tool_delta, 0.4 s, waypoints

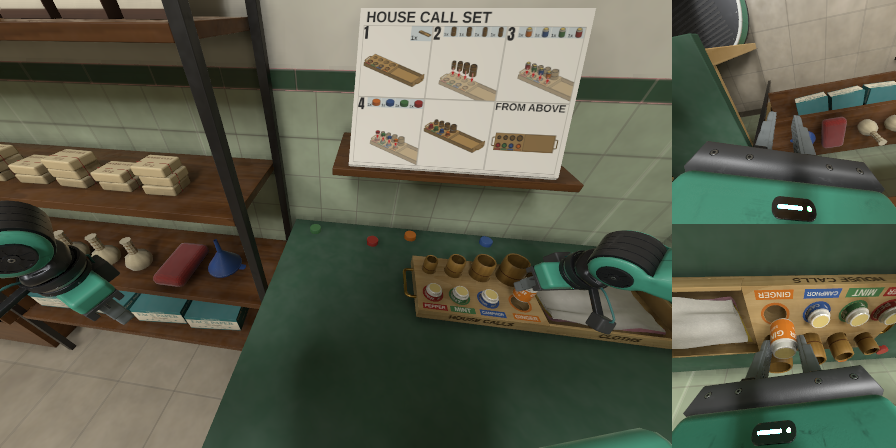R 445 488 359, -2 90 43, -100 0 -4, 37. L -389 416 250, -1 99 13, -88 -7 47, 24. Base. Head -8 40. Camera 1416, 0 64 76, 100 0 0

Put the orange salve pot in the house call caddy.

R510490516500500500497 L500500500 B500500500
